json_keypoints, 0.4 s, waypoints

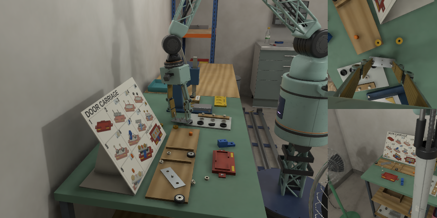R 663 287 852, -14 1 -99, 86 -49 -12, 79. Base. Camera 505 1465 1338, 19 -91 -36, -98 -20 -1
{"arm": {"points": [679.8, 285.9, 971.2, 620.5, 311.4, 858.6, 705.9, 262.4, 846.2]}, "base": [0.0, 0.0, 0.000]}

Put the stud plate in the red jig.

{"arm": {"points": [677.8, 289.3, 984.5, 622.8, 312.9, 871.2, 699.5, 268.0, 860.1]}, "base": [0.0, 0.1, 0.000]}
